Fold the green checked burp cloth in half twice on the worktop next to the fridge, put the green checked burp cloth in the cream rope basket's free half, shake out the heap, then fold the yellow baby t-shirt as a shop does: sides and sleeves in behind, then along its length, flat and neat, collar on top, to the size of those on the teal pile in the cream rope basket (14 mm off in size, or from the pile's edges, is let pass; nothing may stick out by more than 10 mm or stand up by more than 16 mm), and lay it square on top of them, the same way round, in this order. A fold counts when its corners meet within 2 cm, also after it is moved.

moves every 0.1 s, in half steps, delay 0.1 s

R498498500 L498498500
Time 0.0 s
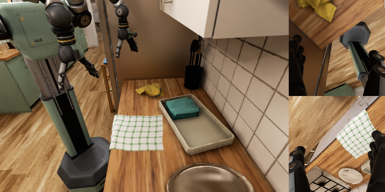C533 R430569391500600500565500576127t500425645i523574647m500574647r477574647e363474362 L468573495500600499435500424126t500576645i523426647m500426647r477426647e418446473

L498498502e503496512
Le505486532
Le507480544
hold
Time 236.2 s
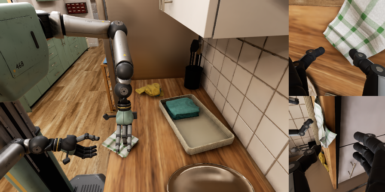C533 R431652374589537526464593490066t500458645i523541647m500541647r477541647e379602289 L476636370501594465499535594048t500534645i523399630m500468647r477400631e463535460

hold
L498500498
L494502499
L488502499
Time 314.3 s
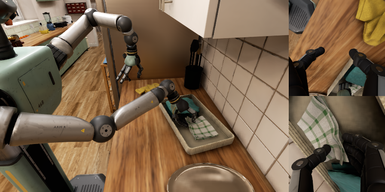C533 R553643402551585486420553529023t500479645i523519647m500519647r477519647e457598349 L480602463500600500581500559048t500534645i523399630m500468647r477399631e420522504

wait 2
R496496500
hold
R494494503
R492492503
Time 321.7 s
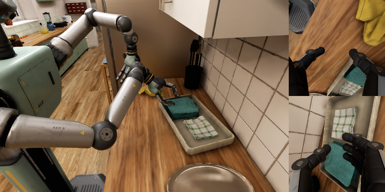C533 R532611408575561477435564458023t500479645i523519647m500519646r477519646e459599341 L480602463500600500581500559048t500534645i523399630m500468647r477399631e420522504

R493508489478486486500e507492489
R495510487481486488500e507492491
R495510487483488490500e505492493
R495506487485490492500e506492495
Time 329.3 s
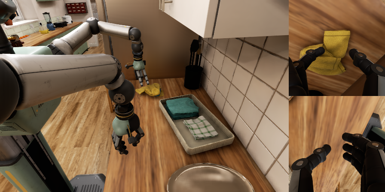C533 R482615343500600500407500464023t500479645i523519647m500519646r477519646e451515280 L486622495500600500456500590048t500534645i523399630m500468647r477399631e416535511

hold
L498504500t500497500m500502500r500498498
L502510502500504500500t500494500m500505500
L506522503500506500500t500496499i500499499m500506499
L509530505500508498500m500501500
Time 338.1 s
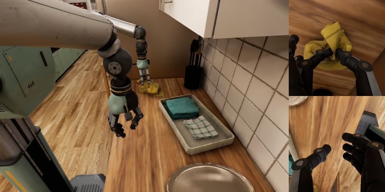C533 R483591343500600500407500464023t500479645i523519647m500519646r477519646e451494280 L492621499500600500471500596001t500505645i523422645m500487646r477422645e424525510

R498458498e502458504 L498456496e506456497
R498458498e502460504 L498454498e506456497
R498460498e502462502 L498458498e506460497
R498460498e502462502 L498460498e506460497
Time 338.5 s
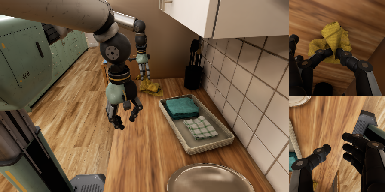C533 R483582343500600500407500464023t500479645i523519647m500519646r477519646e451485280 L492612499500600500471500596001t500505645i523422645m500487646r477422645e424515510

R498462496e504464502 L498462498e508462497
R496470496e506466503 L498468498e510462497
R496484498e506478503 L498482498e508476497
R498494498
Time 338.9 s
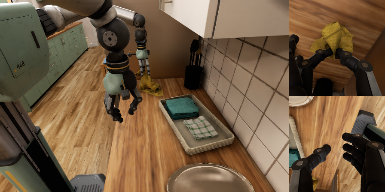C533 R482575343500600500407500464023t500479645i523519647m500519646r477519646e451476280 L492605499500600500471500596001t500505645i523422645m500487646r477422645e424507510

hold
hold
L498494496
hold
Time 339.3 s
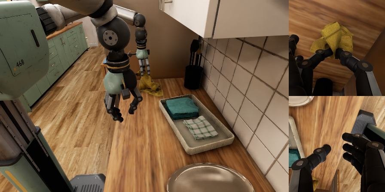C533 R483575343500600500407500464023t500479645i523519647m500519646r477519646e452475280 L493605499500600500471500596001t500505645i523422645m500487646r477422645e424506509

hold
hold
hold
hold
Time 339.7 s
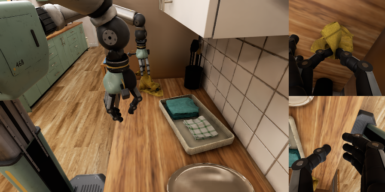C533 R483575343500600500407500464023t500479645i523519647m500519646r477519646e451475280 L492605499500600500471500596001t500505645i523422645m500487646r477422645e424506510

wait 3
R496500496502500500500 L494488499500502498500
L492476497500504498500
R496500496504502502500 L489460495500508498500
R496502496508502501500 L487446495500512496500
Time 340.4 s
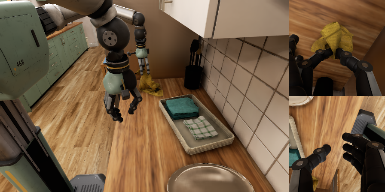C533 R482575343500600501407500464023t500479645i523519647m500519646r477519646e451475280 L492603499501600500472501596001t500505645i523422645m500487646r477422645e423505510

R496504496510504501500 L483432492501516494500
R496504496510504501500 L481420488501518494500
R496504496512504503500 L478416486501520494500
R496506496512504503500 L480416484501522494500e472474505
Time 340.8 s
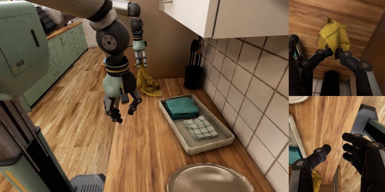C533 R482576343499600507406501467023t500479645i523519647m500519646r477519646e450478275 L489589498505600500483501599001t500505645i523422645m500487646r477422645e415502513

R496508496512504503500 L482418480499522494500e474470503
R494506497512504503500 L481422476499522494500e476462499
R493506495514504502500 L481430476501522492500e474460497
R493506495514504500500 L483434476501522492500e477460494
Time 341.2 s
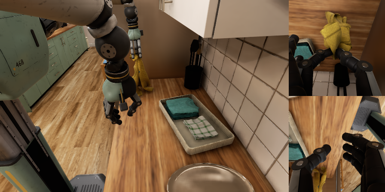C533 R481578343497599516405502470023t500479645i523519647m500519646r477519646e448482269 L485572494510599499500501600001t500505645i523422645m500487646r477422645e408496515

R494506497512504501500 L485438471501524494500e483462492
R496506496512504503500 L486444467503528494500e489462489
R496506496512504503500 L488448461505530493500e491466489
R496506496512504503500 L489448453505530493500e495468489
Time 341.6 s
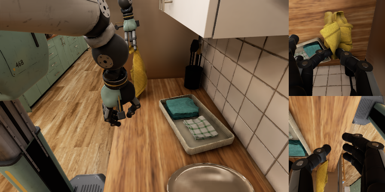C533 R481579343496597526404504473023t500479645i523519647m500519646r477519646e445487263 L482559489516599498519499598001t500505645i523422645m500487646r477422645e402489514

R496506496512504503500 L488452447506532495500e499470488
R494506497512504503500 L488454441506532495500e502470486
R494506497514504502500 L489458437503532494500e504472485
R494506497514506502500 L490458431503532494500e506468483
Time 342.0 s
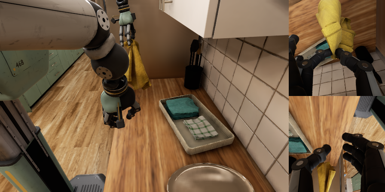C533 R480581343495594535403504476023t500479645i523519647m500519646r477519646e443491257 L480549478520598498541493591000t500505645i523422645m500487646r477422645e401483512

R494506499512506501500 L491466433505530493500e510468481
R494508499512504501500 L492470430505532493500e510470481
R496506498512504503500 L494476430505532493500e514470478
R496506496512504503500 L495480432505530493500e516472478
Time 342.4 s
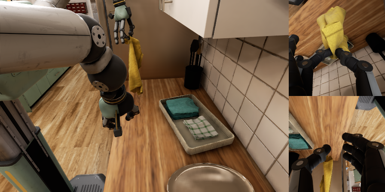C533 R479583343496590544402505480023t500479645i523519647m500519646r477519646e439496252 L479541463524597497561487578000t500505644i523422645m500487646r477422645e402476508

R496506496514504502500 L495484434506528495500e518470476
R494508499514504502500 L494486430506528495500e521468470
R496506498512504503500 L494486426506526495500e523466467
R494506499512504503500 L494488426505526493500e524468465
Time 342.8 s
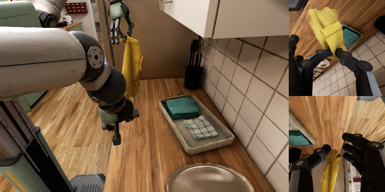C533 R479584343495585553401504484023t500479645i523519647m500519646r477519646e435501248 L478538448528596496576481562000t500505644i523422645m500487646r477422645e405469502

R494506499512504501500 L498488424505526493500e528466461
R494506499512504501500 L498490424506524495500e529468457
R496506498512504503500 L496492426506524495500e529470455
R496506498512504503500 L496494430506524495500e528472457
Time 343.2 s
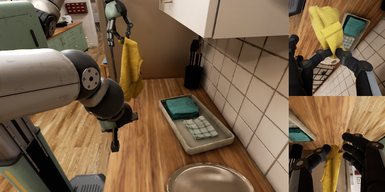C533 R478586343496580560401504487023t500479645i523519647m500519646r477519646e432505245 L478535431531595496585475546000t500505644i523422645m500487645r477422645e411462494

R496504498510504501500 L498494442504520496500e524478461
R494504501506502501500 L499498454504516496500
R494500503504502502500 L499498470502510498500
L498498482500506498500
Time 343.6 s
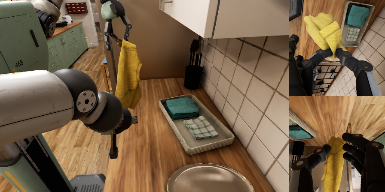C533 R477587342496575566401504490023t500479645i523519647m500519646r477519646e429508242 L478535418533594495590470532000t500505644i523422645m500487645r477422645e416456485

R498498502502500500500
L496498500
L496498502
hold
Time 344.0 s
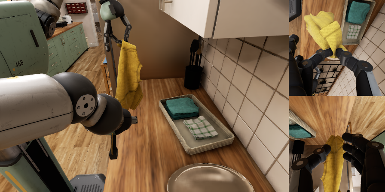C533 R478587342496574567400503491023t500479645i523519647m500519646r477519646e428508242 L478534415534594494591469529000t500505644i523422645m500487645r477422645e417456483

hold
hold
R496500502 L496500504
R496500504
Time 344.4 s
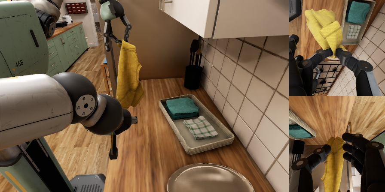C533 R477587342496574567400503491023t500479645i523519647m500519646r477519646e428508242 L478534415534594494591469529000t500505644i523422645m500487645r477422645e417456484

L496498504
hold
hold
hold
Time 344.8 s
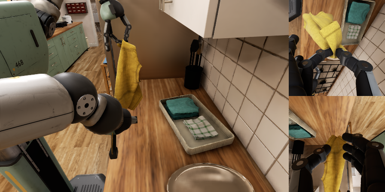C533 R477588343496574567400503491023t500479645i523519647m500519646r477519646e429509242 L478535416534594494591469529000t500505644i523422645m500487645r477422645e416456484

hold
hold
hold
hold
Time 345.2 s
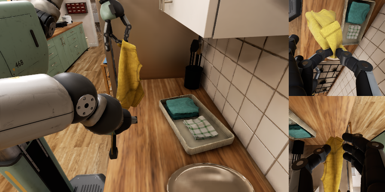C533 R477588343496574567400503491023t500479645i523519647m500519646r477519646e429509242 L478535416534594494591469529000t500505644i523422645m500487645r477422645e416456484

hold
hold
hold
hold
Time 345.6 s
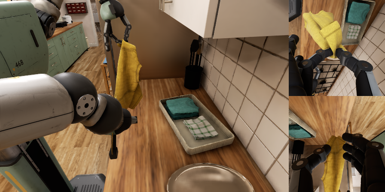C533 R477588343496574567400503491023t500479645i523519647m500519646r477519646e429509242 L478535416534594494591469529000t500505644i523422645m500487645r477422645e416456484

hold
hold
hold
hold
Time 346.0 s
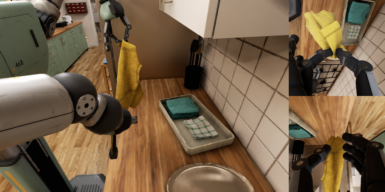C533 R477588343496574567400503491023t500479645i523519647m500519646r477519646e429509242 L478535416534594494591469529000t500505644i523422645m500487645r477422645e416456484

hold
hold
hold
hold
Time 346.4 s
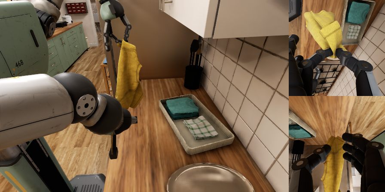C533 R477588343496574567400503491023t500479645i523519647m500519646r477519646e429509242 L478535416534594494591469529000t500505644i523422645m500487645r477422645e416456484

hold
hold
R496498504t500497500i500503500m500503500r500503500 L496500502502504500500
R497500508502500500500t500494500i500507500m500506500r500507500 L496500502504508500500
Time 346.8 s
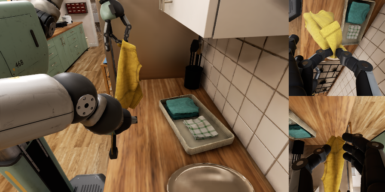C533 R477588343496574567400503491023t500479645i523519647m500519646r477519646e429509242 L478535416534594494591469529000t500505644i523422645m500487645r477422645e416456484

R497502512506500499500t500491500i500510500m500509500r500510500 L498498500504512500500
R496504517506502499500t500489500i500511500m500511500r500511500 L498498500506518499500
R496506521508502501500t500488500i500512500m500512500r500512500 L496498500508524499500
R495508527510500501500t500489500i500510500m500510500r500510500 L496498502510528497500
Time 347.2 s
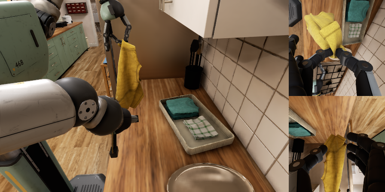C533 R477588346497572570400504492042t500470645i523530647m500529647r477529647e429510242 L478535416533594495593468517000t500505644i523422645m500487645r477422645e417456484

R495508529512500501500m500507500 L498500502510532497500e513512505
R493508531512502501500 L498500502512534499500
R495510531512502501500 L498500502512534499500
R495510531512500501500 L496498500512532497500
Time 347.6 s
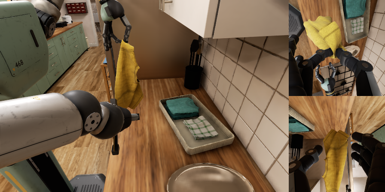C533 R477590352497565576400504493058t500461645i523537647m500537647r477537647e431513243 L478535416533594495594466491000t500505644i523422645m500487645r477422645e418457484

R495510529512500501500 L496498500510532497500
R493508529512502501500 L496498500512534499500
R495508529512502501500 L496500502512534499500
R495510531514502500500 L498500502512534499500
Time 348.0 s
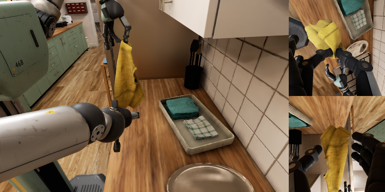C533 R476593358497558581400503493059t500461645i523538647m500537647r477537647e434517245 L478535416533594495588467466000t500505644i523422645m500487645r477422645e418457484

R495510531514502500500 L498498502512534497500
R493510531512502499500e517514512 L498498500512532497500
R493510531512500499500 L496498500512532499500
R495508531512500501500 L496500500512534499500
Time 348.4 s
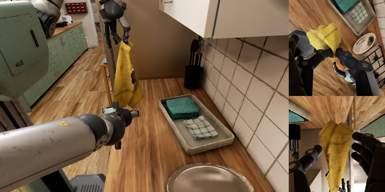C533 R475595365497550586400504495059t500461645i523538647m500538647r477537647e437521247 L478535416534594495576470442000t500505644i523422645m500487645r477422645e417457484

R495510529512502501500 L498500500510534499500e498496498
R495510529512502501500 L498500502510532499500
R495510531512502501500 L496498502512534497500
R495510531512502501500 L496498500512534497500
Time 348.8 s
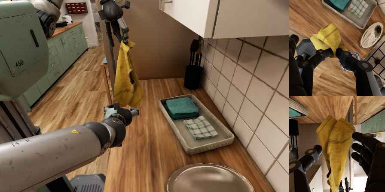C533 R475598371498542591400504496059t500461645i523538647m500538647r477537647e440525249 L478535416534594495558475423000t500505644i523422645m500488645r477422645e417456484

R495508529512502501500 L496498500510532499500
R495508527512500501500 L498498500510530499500e508506501
R496506521510500501500 L498500500508524499500e517512504
R496506517 L498500502508518499500
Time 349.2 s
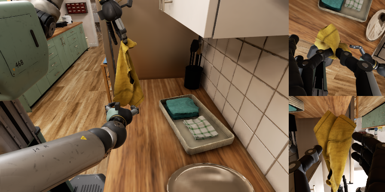C533 R474600377498534594400503497059t500461645i523538647m500538647r477537647e443531253 L478535416534594494538481410000t500505644i523422645m500488645r477422645e417456484

R495504513504500500500 L496498500506512497500
R497502508504502500500 L496498500502508498500
hold
hold
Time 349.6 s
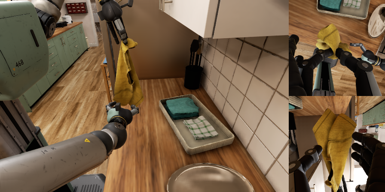C533 R474601380499531595400503498059t500461645i523538647m500538647r477537647e444534254 L478535416534594494530483406000t500505644i523422645m500488645r477422645e418457485

hold
hold
hold
hold
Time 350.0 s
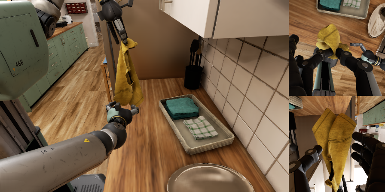C533 R474601380499531595400503498059t500461645i523538647m500538647r477537647e444534254 L478535416534594494530483406000t500505644i523422645m500488645r477422645e418457485

hold
hold
hold
hold
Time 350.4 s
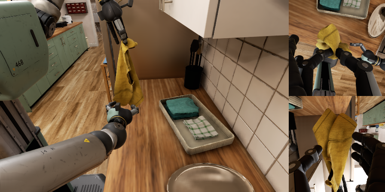C533 R474600380499531595400503498059t500461645i523538647m500538647r477537647e444534254 L478535416534594494530483406000t500505644i523422645m500488645r477422645e418457485

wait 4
R498498504502498500500t500502500i500499500m500499500r500499500 L496498500502504500500
R499500508t500505500i500498500m500498500r500498500 L496498500504508500500
R499502512504498500500t500501500i500499500m500499500r500499500 L498498500504512500500
R500502518506496501500t500504500i500497500m500497500r500497500 L498498500506516499500
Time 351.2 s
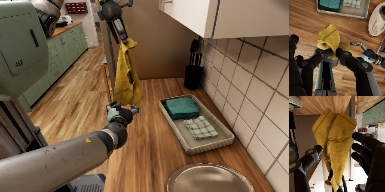C533 R474601381498530595400503497058t500462645i523537647m500537647r477537647e445534255 L478535416534594495527485405000t500505644i523422645m500488645r477422645e418457484

R501504524506494501500t500499500i500499500m500499500r500499500 L498498500508520499500
R501504528508494501500 L498498500508524499500
R503506530510494503500 L496498500510526499500
R501506530510494503500 L496498500510528499500
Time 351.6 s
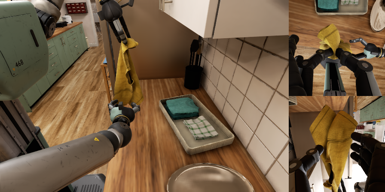C533 R475601385494525597400503493055t500463645i523535647m500535647r477535647e448538259 L478535416534594495513490401000t500505644i523422645m500488645r477422645e418457484

R503504530510494501500 L496498500510528499500
R503506530508494503500 L498498500508526499500
R503504530508494503500 L498498500508526497500
R501504528508494501500 L496498500510526497500
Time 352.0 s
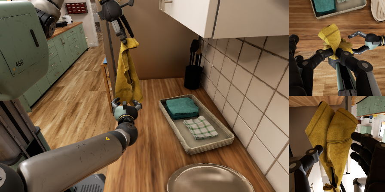C533 R476603392489518598401501489055t500463645i523535647m500535647r477535647e451544265 L478535416533594495493497400000t500505644i523422645m500488645r477422645e418457484

R501504524508494501500 L496498500508522499500
R500504518506496501500 L496498498506516499500
R499502512504498502500 L498500498504512500500
R499500508 L498498498502508500500
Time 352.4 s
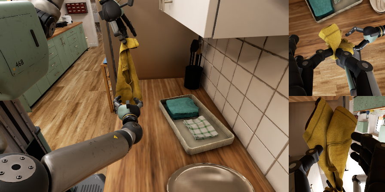C533 R477604398484512598401500484055t500463645i523535647m500535647r477535647e454548271 L478535416534594495477503403000t500505644i523422645m500488645r477422645e418457484

R498498504502498500500
hold
hold
hold
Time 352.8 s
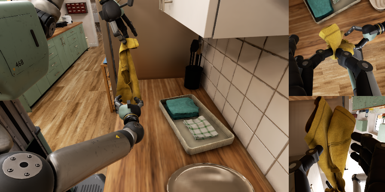C533 R477604399483510598401500483055t500463645i523535647m500535647r477535647e454549273 L478535416534594495473504404000t500505644i523422645m500488645r477422645e418457484

hold
R498500498
L496498498
hold
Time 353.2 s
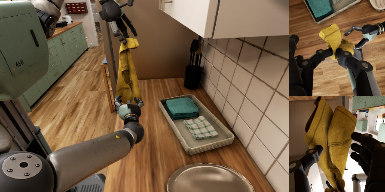C533 R477604399483510598401500483055t500463645i523535647m500535647r477535647e454549272 L478535416534594495473504404000t500505644i523422645m500488645r477422645e418457484

hold
hold
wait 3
R500498500500494500500t500502500i500498500m500498500r500498500
R502496502500486500500i500499500m500499500r500499500
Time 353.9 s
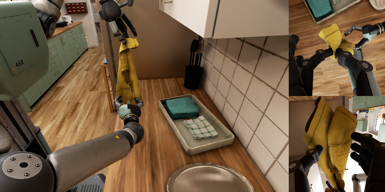C533 R477604398483510598401500483055t500463645i523535647m500535647r477535647e454549272 L478535416534594495473504404000t500505644i523422645m500488645r477422645e418457484

R503496506500478500500t500505500i500497500m500498500r500498500
R505496508500472500500t500503500i500497500m500497500r500497500
R505496508500470500500i500498500m500498500r500498500
R505496506500472500500t500505499i500497500m500497500r500497500
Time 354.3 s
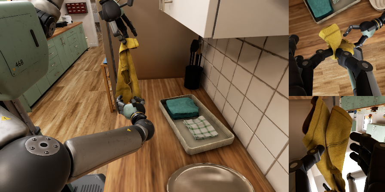C533 R478604400466510594406500466050t500466645i523533647m500533647r477533647e458548279 L478535416534594495473504404000t500505644i523422645m500488645r477422645e418457484

R502498504498476500500t500501500i500499500m500499500r500499500
R502496504498484498500 L496498498
R500496500500492500500
R496498498t500499500
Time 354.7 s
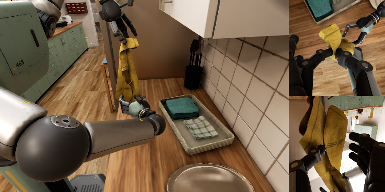C533 R479603401453511587412500452047t500468645i523532647m500532647r477532647e463546288 L478535416534594495473504404000t500505644i523422645m500488645r477422645e418456484

hold
hold
hold
hold
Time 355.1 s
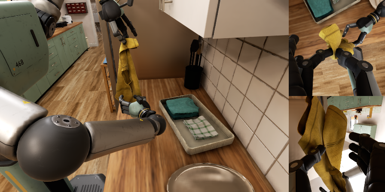C533 R479603400452510587412500452048t500467645i523532647m500532647r477532647e463546288 L478535416534594495473504404000t500505644i523422645m500488645r477422645e418457484

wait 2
R498498500
R500498504
R503498512
R504500520
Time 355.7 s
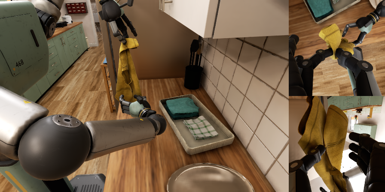C533 R479603401452510587412500452048t500467645i523532647m500532647r477532647e463546289 L478535416534594495473504404000t500505644i523422645m500488645r477422645e418457484

R501500526
R497498528
R491498527500500498500
R485498526
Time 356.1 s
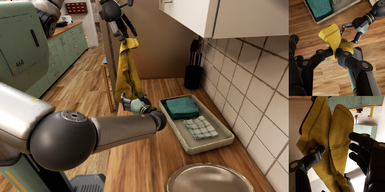C533 R480603407452510587412500452048t500467645i523532647m500532647r477532647e464548293 L478535416534594495473504404000t500505644i523422645m500488645r477422645e418457484

R480498522
R482498518
R485498510
R490498503
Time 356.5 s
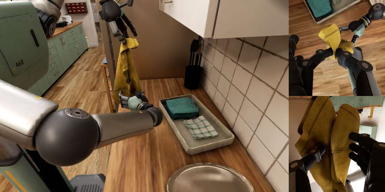C533 R476604412452511587412500452048t500467645i523532647m500532647r477532647e465548295 L478535416534594495473504404000t500505644i523422645m500488645r477422645e418457484

hold
hold
hold
hold
